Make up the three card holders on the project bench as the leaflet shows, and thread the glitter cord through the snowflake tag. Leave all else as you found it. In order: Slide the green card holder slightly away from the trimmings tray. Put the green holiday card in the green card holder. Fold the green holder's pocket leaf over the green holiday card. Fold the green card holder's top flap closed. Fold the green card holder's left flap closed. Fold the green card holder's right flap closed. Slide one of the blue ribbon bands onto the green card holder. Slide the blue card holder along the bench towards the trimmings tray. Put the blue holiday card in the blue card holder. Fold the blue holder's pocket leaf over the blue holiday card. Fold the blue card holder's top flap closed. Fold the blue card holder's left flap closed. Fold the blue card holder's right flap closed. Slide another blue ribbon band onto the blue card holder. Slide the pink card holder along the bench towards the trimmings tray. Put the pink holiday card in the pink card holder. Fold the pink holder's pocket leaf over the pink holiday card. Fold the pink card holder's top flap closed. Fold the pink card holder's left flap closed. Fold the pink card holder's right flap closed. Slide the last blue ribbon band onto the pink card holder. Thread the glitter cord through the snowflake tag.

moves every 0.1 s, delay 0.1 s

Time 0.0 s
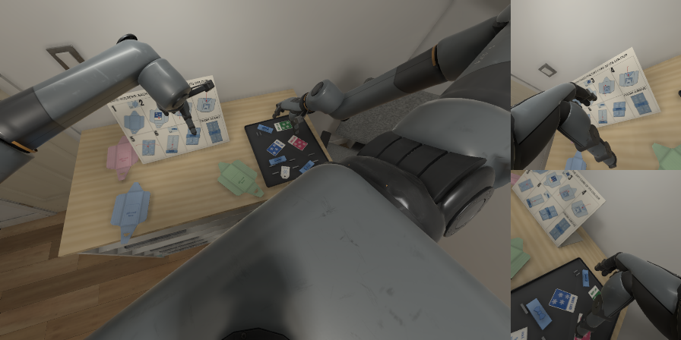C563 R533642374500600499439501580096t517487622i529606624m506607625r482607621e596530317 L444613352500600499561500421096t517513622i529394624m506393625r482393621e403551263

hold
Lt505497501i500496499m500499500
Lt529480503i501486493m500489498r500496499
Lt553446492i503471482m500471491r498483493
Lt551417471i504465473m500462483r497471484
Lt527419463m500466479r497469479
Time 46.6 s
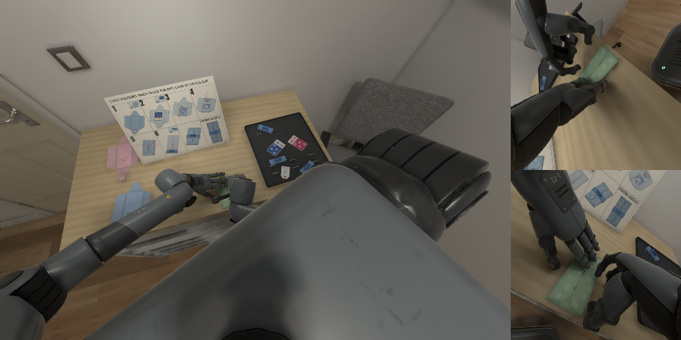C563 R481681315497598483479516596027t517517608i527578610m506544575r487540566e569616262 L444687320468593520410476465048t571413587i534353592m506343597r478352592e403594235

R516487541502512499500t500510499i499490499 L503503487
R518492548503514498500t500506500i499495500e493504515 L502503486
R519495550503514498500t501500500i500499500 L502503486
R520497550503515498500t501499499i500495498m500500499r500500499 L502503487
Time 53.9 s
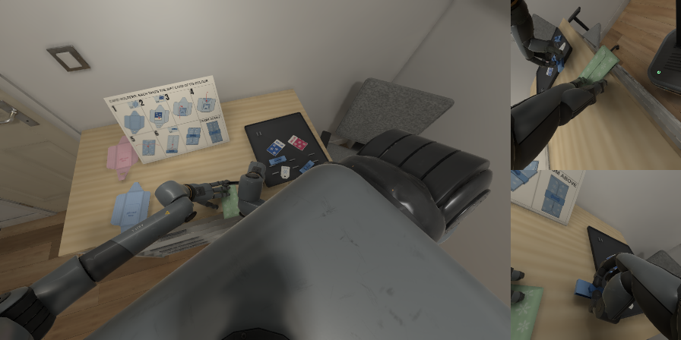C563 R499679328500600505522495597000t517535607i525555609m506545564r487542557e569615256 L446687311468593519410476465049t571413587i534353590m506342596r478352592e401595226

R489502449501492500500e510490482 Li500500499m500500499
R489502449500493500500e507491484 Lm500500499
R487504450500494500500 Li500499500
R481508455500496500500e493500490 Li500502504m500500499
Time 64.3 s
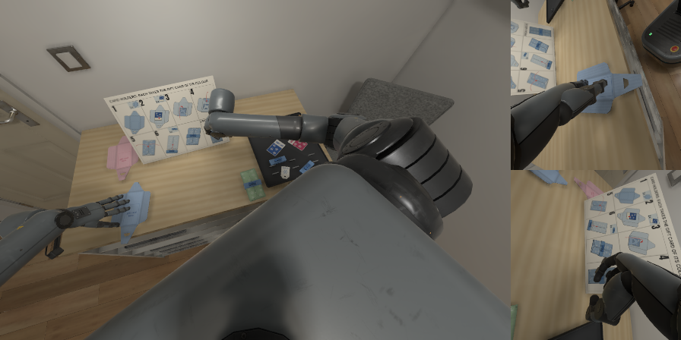C563 R468652368533593513410528533014t517525607i526567609m506544575r487540567e559596326 L355675283456590494436465432046t571413587i533357596m506344597r478352592e383570204

R502495507497488498500 L499508500
R502498503499494499500 L501505500
hold
hold
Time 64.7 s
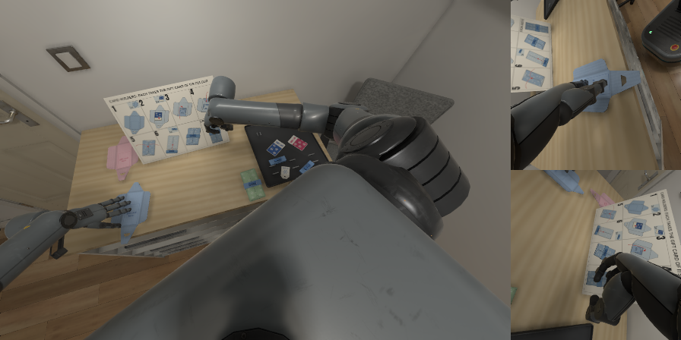C563 R468650371534593516407531518014t517525607i526567609m506544575r487540567e558591330 L354678282456590494437464431046t571413587i533357596m506344597r478352592e384572205

hold
hold
hold
L499500499
L499502497500500501500
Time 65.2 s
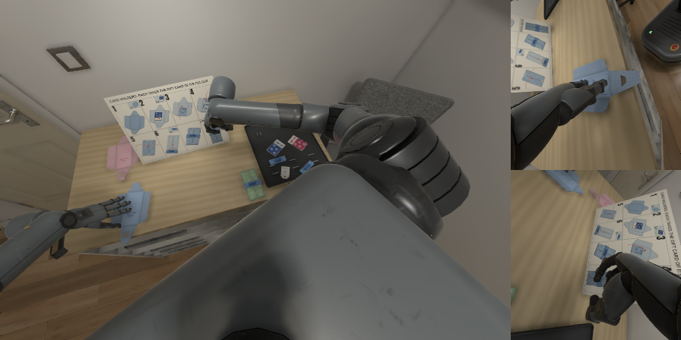C563 R468650370534593516407531518014t517525607i526567609m506544575r487540567e558591330 L354678282456590494437464431046t571413587i533357596m506344597r478352592e384572205

L499504496500499501500
L500504496
L500504497e499499502
L499505497
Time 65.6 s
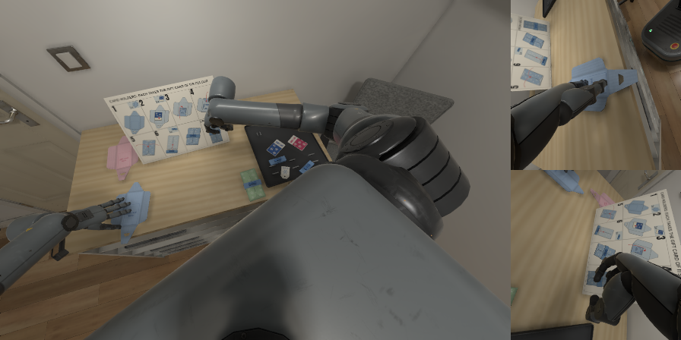C563 R468650370534593516407531518014t517525607i526567609m506544575r487540567e558591330 L354680281455589493438464431046t571413587i533357596m506344597r478352592e384573205

L499505498
L501506499
L501505500
L500505500
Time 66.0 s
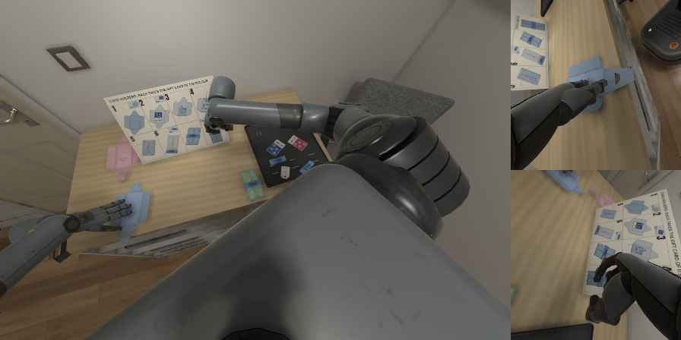C563 R468650370534593515407531518014t517525607i526567609m506544575r487540567e558591330 L354682280455589493438464431046t571413587i533357596m506344597r478352592e384573205

L500506500
L500506500
L500500500i501496494
Li501496494m500499500
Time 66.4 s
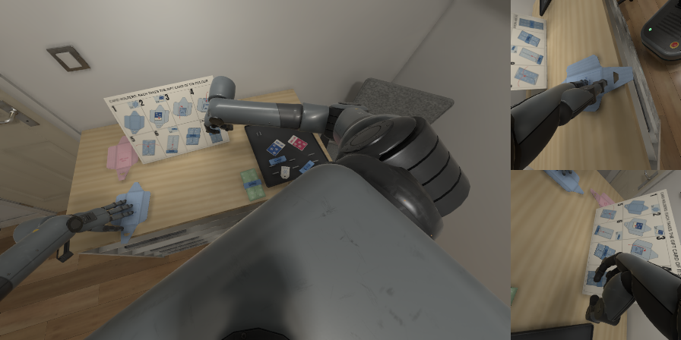C563 R468650371534593516407531518014t517525607i526567609m506544575r487540567e558591330 L353684280456589494438464431046t571413587i533356596m506344597r478352592e385575206

Li501495493
Li500498497
L500499500i500499499
Lm500499499
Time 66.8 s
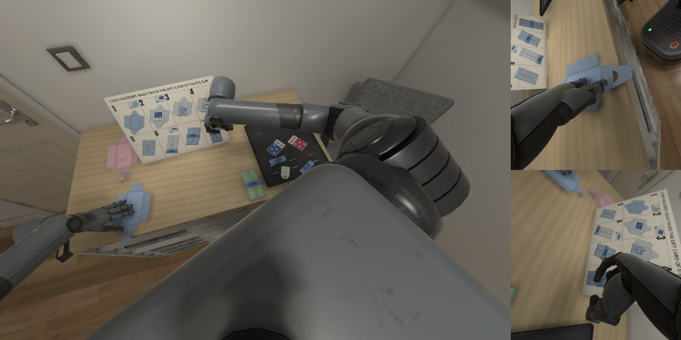C563 R468650370534593515407531518014t517525607i526567609m506544575r487540567e558591330 L354684280456589493438464431048t571413587i534353591m506344598r478352592e385575206

Li500501501m500499498
L503500500m500499499
L507501501
L514502502500499500500
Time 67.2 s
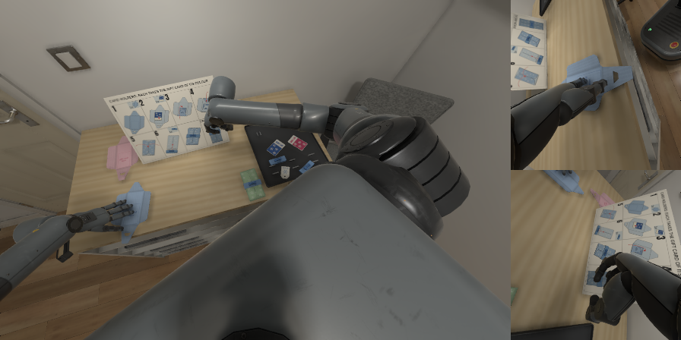C563 R468650370534593516407531518014t517525607i526567609m506544575r487540567e558591330 L354684280456589493438464431048t571413587i534354593m506343597r478352592e385574206

L522502503
L531501503500499500500
L537501504500498500500
L540501505500498501500m500501501
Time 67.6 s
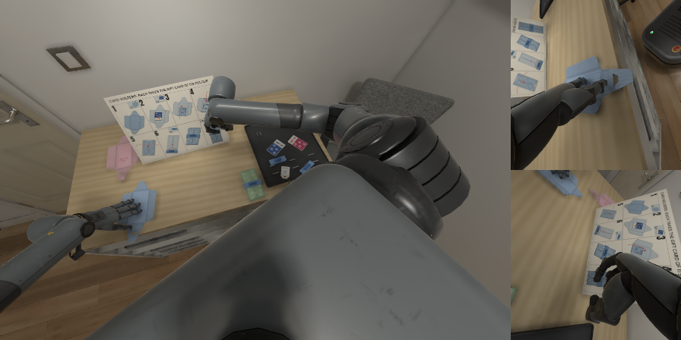C563 R468650370534593515407531518014t517525607i526567609m506544575r487540567e558591330 L363684282456589493439464430048t571413587i534354592m506343597r478352592e385575204

L541501506500498501500
L543501506500498500500
L543501505500498500500
L542501505
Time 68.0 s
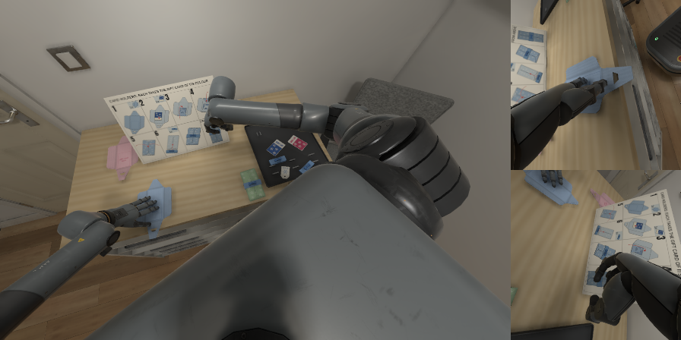C563 R468650371534593515407531518014t517525607i526567609m506544575r487540567e558591330 L381684284456589492441464427047t571413587i534354592m506344597r478352592e387580201

L542501506499498500500
L542501506
L542501505499498501500
L542501505
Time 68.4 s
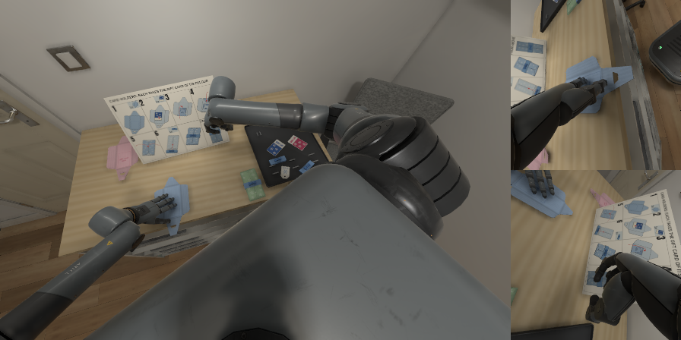C563 R468650371534593516407531518014t517525607i526567609m506544575r487540567e558591330 L400684287456590490443464426047t571413587i534354592m506344597r478352592e391587200

L543501505499499500500
L542501505499498500500
L542501505
L541501505500499500500
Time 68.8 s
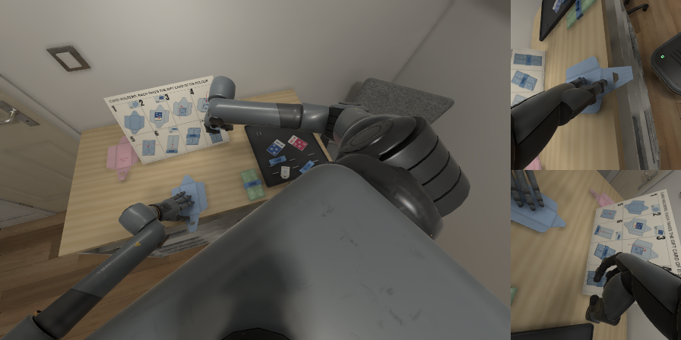C563 R468650370534593516407531518014t517525607i526567609m506544575r487540567e558591330 L418684289457589489446464424047t571413587i534354592m506344597r478352592e397595202

L540501505500498500500
L536501505499498501500e514514513
L529501504i500500501
L520501503499500500500i500501501
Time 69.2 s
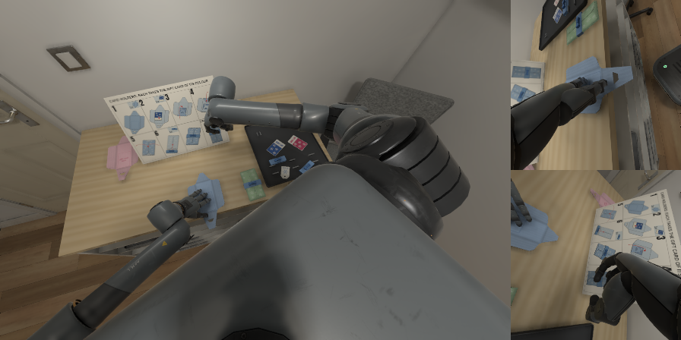C563 R468650371534593516407531518014t517525607i526567609m506544575r487540567e558591330 L435684291457589488448464422048t571413587i534354592m506344597r478352592e403602206

L513501501i500501502
L505501500
hold
Li500501501
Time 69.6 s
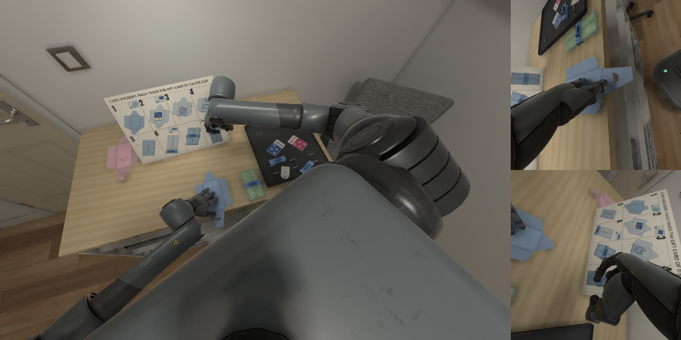C563 R468650370534593516407531518014t517525607i526567609m506544575r487540567e558591330 L442684292457589488448464422047t571413587i534354593m506344597r478352592e406604208

hold
hold
L500500499
L499498499
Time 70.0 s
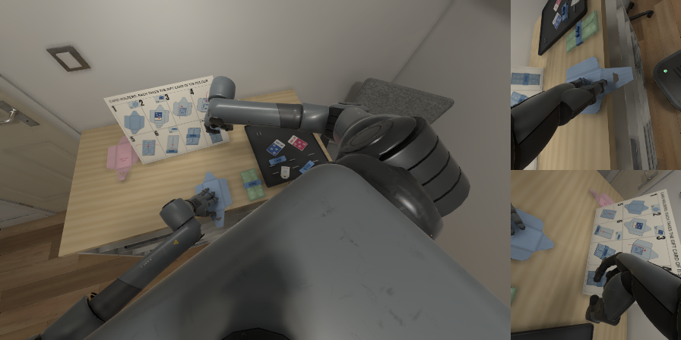C563 R468650370534593516407531518014t517525607i526567609m506544575r487540567e558591330 L442684292457590488448465422047t571413587i534355593m506344597r478352592e406604208

L499492499m500499500
L498485500
L495477498501499498500i500499499
L489470494502498496500
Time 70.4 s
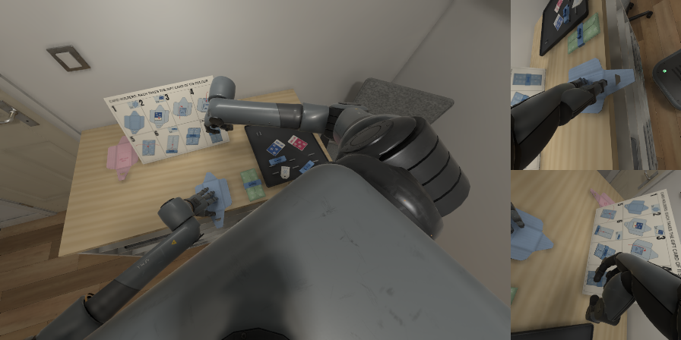C563 R468650370534593515407531518014t517525607i526567609m506544575r487540567e558591330 L442681292457589487448464422047t571413587i534355594m506343597r478352592e405603207

L480465489503497493500
L473461484504496489500
L471461483504495487500
L472463484503495488500
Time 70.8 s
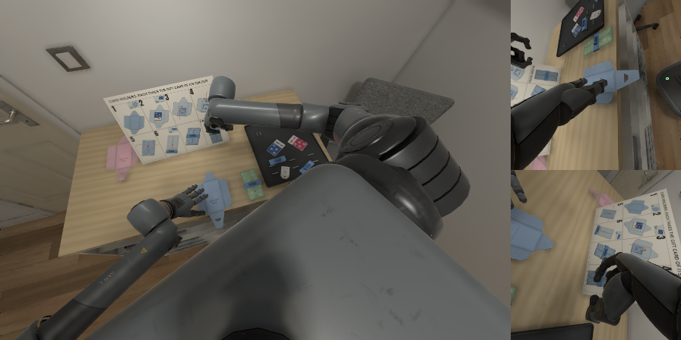C563 R468650370534593515407531518014t517525607i526567609m506544575r487540567e558591330 L434666287468594490448474419047t571413587i534354593m506344598r478352592e396593196

L479472488502497491500
L487482493501498495500
L494491497
L498497499
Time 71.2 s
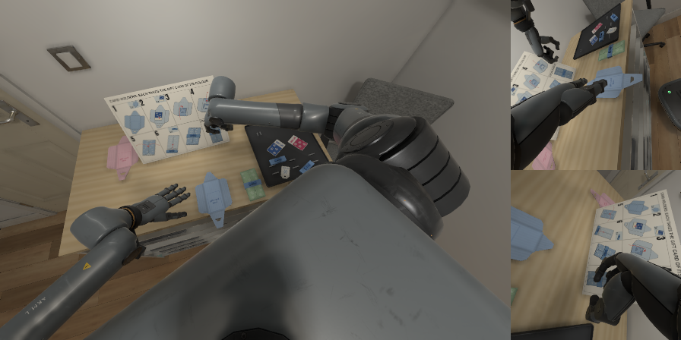C563 R468650371534593516407531518014t517525607i526567609m506544575r487540567e559591330 L425653282482598493450484415047t571413587i534354593m506344598r478352592e390579186

hold
hold
hold
B500500503
B500500511
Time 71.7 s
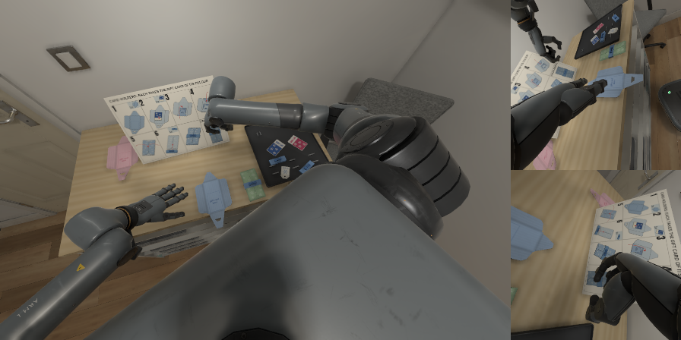C563 R468650370534593516407531518014t517525607i526567609m506544575r487540567e558591330 L425652282482598492450484415047t571413587i534354593m506344598r478352592e390579185

L500500500500500499500 B500500521
L500500499 B500500531
R498499499 L499500498 B500500539
B500500546
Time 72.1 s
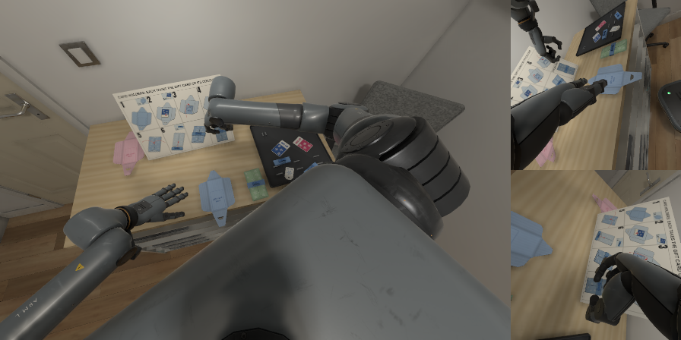C563 R468650370534593515407531518014t517525607i526567609m506544575r487540567e558591330 L425652282482598492450484415047t571413587i534354593m506344598r478352592e390578185

R499500499 B500500553
B500500559
B500500565
R499500499 L499500499 B500500570
